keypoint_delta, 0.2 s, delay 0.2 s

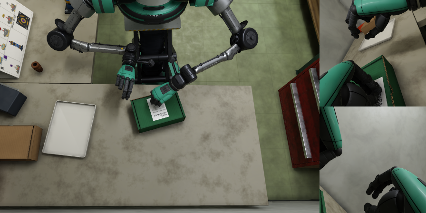R -122 956 387, -25 47 -84, 14 -84 -52, 15, tips 15 32 124, 23 62 125, 6 62 126, -10 41 66, -21 39 60. L 12 1031 401, -18 98 -9, 88 20 43, 0, tips 15 -43 120, 25 -49 125, 5 -46 123, -10 -42 60, -22 -40 55. Base. Camera 1111, 3 94 34, 100 -3 0

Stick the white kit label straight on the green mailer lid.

R500500499499505502500497498t500500500i500500500m500500500r500500500l500500500 L503486490501500502501500502t499503501i500500500m499496503r500500500l500500500 B500500500
